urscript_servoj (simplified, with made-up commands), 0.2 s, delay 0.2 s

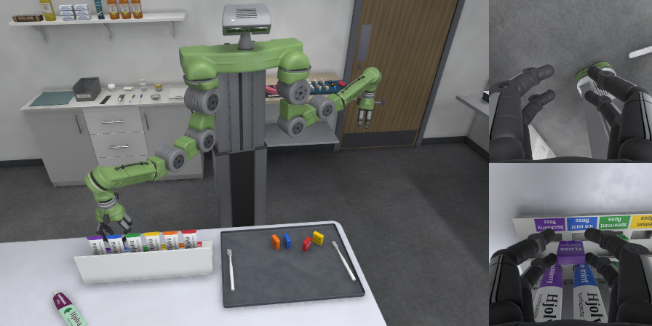R joints 51 13 62 36 56 -143 -74, 396 -591 106, -1 1 -100, 19 98 1, 35, tips 19 -26 146, 18 25 146, -18 26 147, -18 -26 147. L joints 102 1 93 21 66 -154 113, -15 647 187, 0 0 -100, 86 -51 0, 40, tips 18 28 147, 18 -28 147, -18 -28 146, -18 28 147. Torso joints 777. Base. Camera 1390 -365 1005, -81 21 -55, 26 97 -1
right: servoj([0.8965, 0.2182, 1.0777, 0.6220, 0.9852, -2.4995, -1.2923])
right: rq_move(184)
right: set_thumb([0.019, -0.026, 0.146])
right: set_index([0.018, 0.025, 0.146])
right: set_middle([-0.018, 0.026, 0.147])
right: set_ring([-0.018, -0.026, 0.147])
left: servoj([1.7825, 0.0208, 1.6187, 0.3681, 1.1454, -2.6923, 1.9716])
left: rq_move(175)
left: set_thumb([0.018, 0.028, 0.147])
left: set_index([0.018, -0.028, 0.147])
left: set_middle([-0.018, -0.028, 0.146])
left: set_ring([-0.018, 0.028, 0.147])
set_torso([0.777])
set_base([0.000, 0.000, 0.0000])

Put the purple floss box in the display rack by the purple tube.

right: servoj([0.9477, 0.3640, 0.8615, 0.6288, 0.8713, -2.3545, -1.4507])
right: rq_move(183)
right: set_index([0.018, 0.026, 0.146])
right: set_middle([-0.018, 0.021, 0.145])
right: set_ring([-0.018, -0.021, 0.145])
left: servoj([1.7824, 0.0217, 1.6154, 0.3708, 1.1434, -2.6905, 1.9699])
left: rq_move(174)
left: set_thumb([0.018, 0.028, 0.146])
left: set_ring([-0.018, 0.028, 0.146])
